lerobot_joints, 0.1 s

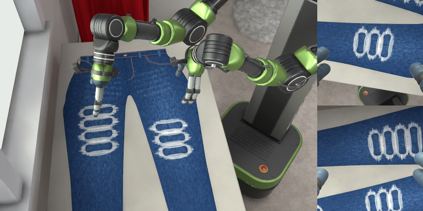R joints 15 54 68 27 -88 122, 790 -379 362, 18 -19 -97, -71 -70 0, 111, tips 0 -64 146, 12 64 146, -12 64 146. L joints -33 47 82 45 -112 102, 580 -190 362, 20 -16 -97, -64 -77 0, 103, tips 0 61 145, 12 -59 146, -12 -59 146. Torso joints 621. Camera 1205 180 1197, -49 -36 -79, -62 78 2
{"right_j1.pos": 14.9, "right_j2.pos": 54.0, "right_j3.pos": 67.8, "right_j4.pos": 26.8, "right_j5.pos": -88.0, "right_j6.pos": 122.4, "right_grip.pos": 88, "right_thumb_x.pos": 0.0, "right_thumb_y.pos": -64.1, "right_thumb_z.pos": 145.5, "right_index_x.pos": 11.5, "right_index_y.pos": 63.6, "right_index_z.pos": 146.4, "right_middle_x.pos": -11.5, "right_middle_y.pos": 63.6, "right_middle_z.pos": 146.4, "left_j1.pos": -32.7, "left_j2.pos": 46.8, "left_j3.pos": 82.2, "left_j4.pos": 45.5, "left_j5.pos": -111.7, "left_j6.pos": 101.9, "left_grip.pos": 82, "left_thumb_x.pos": 0.0, "left_thumb_y.pos": 60.8, "left_thumb_z.pos": 145.3, "left_index_x.pos": 11.5, "left_index_y.pos": -59.5, "left_index_z.pos": 146.3, "left_middle_x.pos": -11.5, "left_middle_y.pos": -59.5, "left_middle_z.pos": 146.3, "t1.pos": 621.5}

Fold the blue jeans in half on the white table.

{"right_j1.pos": 14.9, "right_j2.pos": 53.9, "right_j3.pos": 67.7, "right_j4.pos": 26.7, "right_j5.pos": -87.9, "right_j6.pos": 122.4, "right_grip.pos": 88, "right_thumb_x.pos": 0.0, "right_thumb_y.pos": -64.3, "right_thumb_z.pos": 145.5, "right_index_x.pos": 11.5, "right_index_y.pos": 63.7, "right_index_z.pos": 146.3, "right_middle_x.pos": -11.5, "right_middle_y.pos": 63.7, "right_middle_z.pos": 146.3, "left_j1.pos": -32.6, "left_j2.pos": 46.7, "left_j3.pos": 81.9, "left_j4.pos": 45.4, "left_j5.pos": -111.5, "left_j6.pos": 101.6, "left_grip.pos": 82, "left_thumb_x.pos": 0.0, "left_thumb_y.pos": 60.8, "left_thumb_z.pos": 146.1, "left_index_x.pos": 11.5, "left_index_y.pos": -59.8, "left_index_z.pos": 146.3, "left_middle_x.pos": -11.5, "left_middle_y.pos": -59.8, "left_middle_z.pos": 146.3, "t1.pos": 594.9}
